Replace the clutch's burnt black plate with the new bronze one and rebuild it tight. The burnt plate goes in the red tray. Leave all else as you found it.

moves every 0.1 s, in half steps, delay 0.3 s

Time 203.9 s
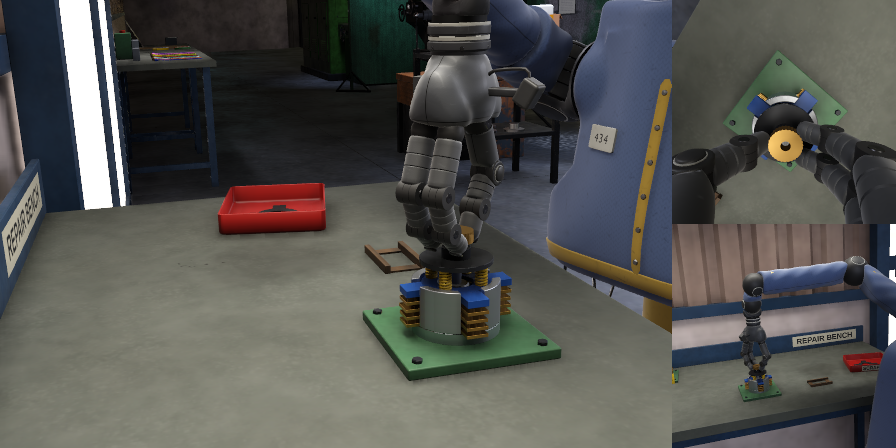C515 R531554445500600500434500425025t500475676i515522677m485522677e516463554

R501496498500470500500t500499500i500501500m500501500e528462505
R500498500500450500500t500498500i500502500m500502500e540448508
R502498501500422500500t500498500i500503500m500503500
R502496501500400500500t500497500i500504500m500504500e534460506
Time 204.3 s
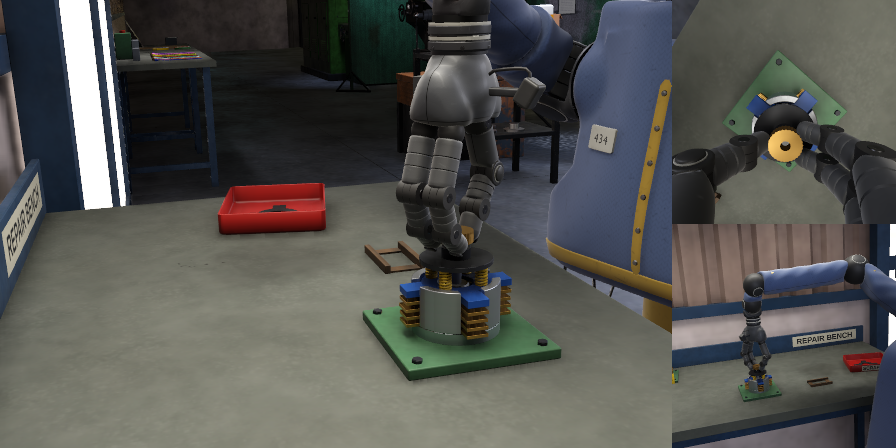C515 R531554445500600500436500423026t500475676i515523677m485523677e518461554

R502496501500392500500i500504500m500504500
R502496501499392502500t500498500
R504498502499398502500t500498500i500503501m500503501
R502498501502406501500m500503501
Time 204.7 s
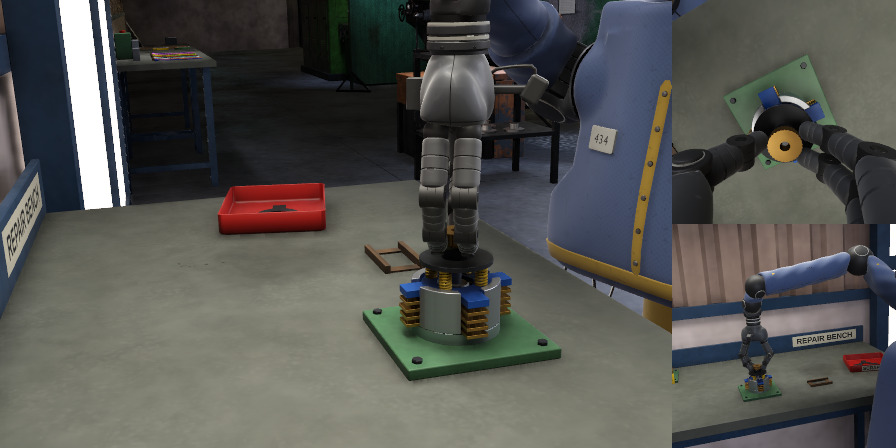C515 R531554445500600500483500401032t500471676i515526677m485525677e525451556

R503498499502412501500i500502501
R503498499500406500500
R502498501500394500500i500501500m500501500e536470502
R502496501500388500500
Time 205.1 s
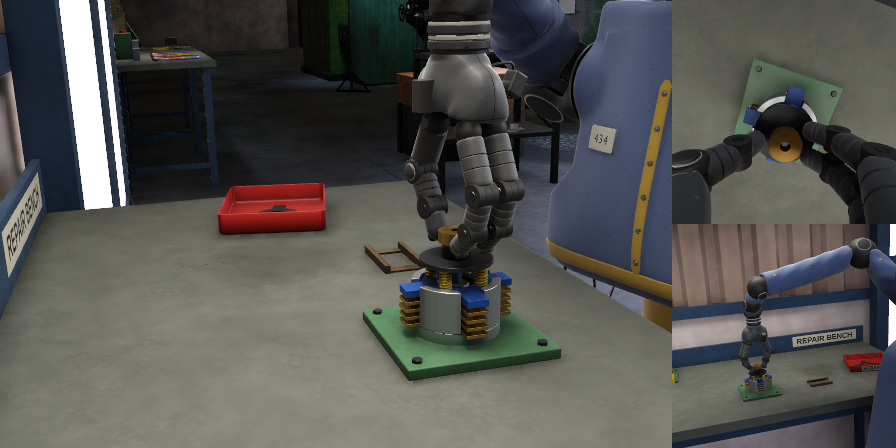C515 R531553445500600500554500416039t500468677i515529678m485529678e531445557

R504496500500386500500
R503496499500384500500e548470498
R502498501499382502500
R502496501499390502500
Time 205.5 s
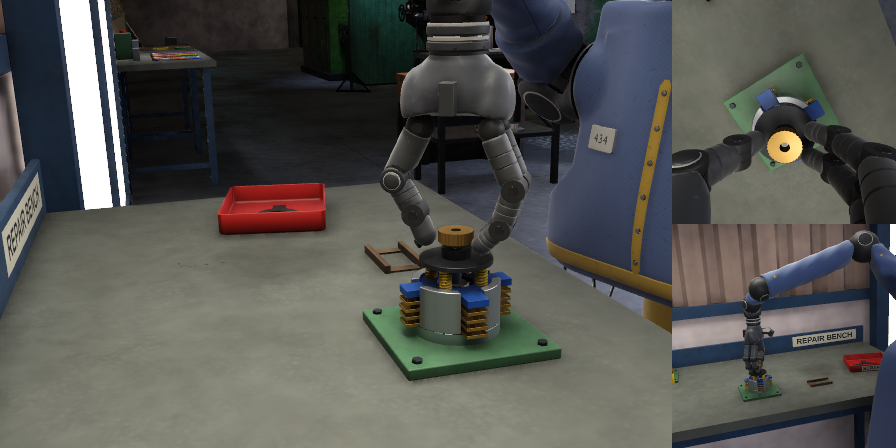C515 R531553445500600500599500485040t500468677i515530678m485531678e541437557

R502496501500404500500
R502498501500412500500e522492494
R502498501500414500500e512496496
R502498501500414500500e503500497
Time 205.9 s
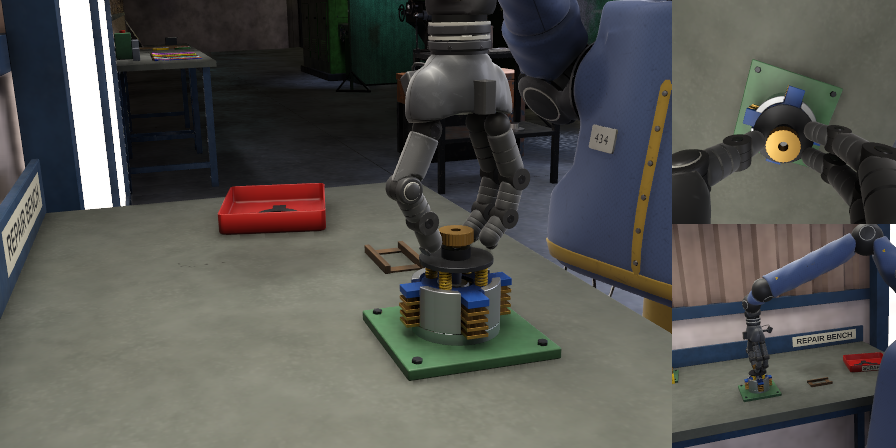C515 R531553445500600500579500561040t500468677i515531678m485531678e551431557

R502498501499416502500e500502496
R502498501499416502500e495504496
R502498501500416500500e491506496
R502498501502414501500e495506496
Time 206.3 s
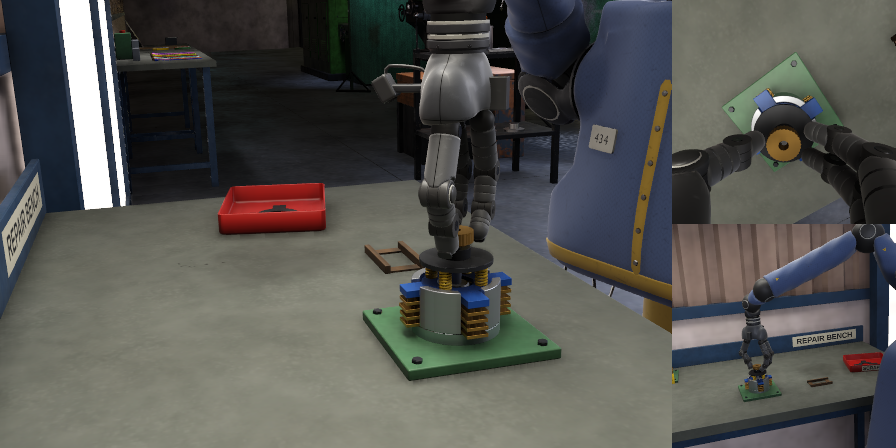C515 R531553445500600500528500596040t500468677i515531678m485531678e554430557

R502498501502414501500e497506497
R503498499500416500500e493506497
R502496501500416500500e496504498
R502498501499414502500e499502497
